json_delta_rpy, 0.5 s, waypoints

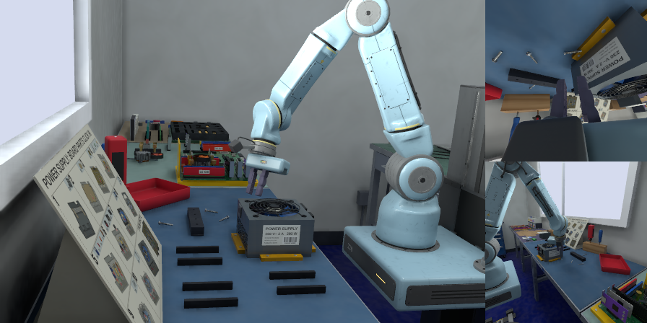R 457 -52 93, 27 28 -92, -71 71 1, 16. Base. Camera 693 1067 411, -18 -96 -21, -98 17 6

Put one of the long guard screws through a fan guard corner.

{"arm": {"position": {"x": 55.2, "y": -55.7, "z": -58.3}, "rotation": {"roll": 12.9, "pitch": -13.4, "yaw": -1.9}}, "base": {"forward": 0.0, "left": 0.1, "turn_left": 0.0}}
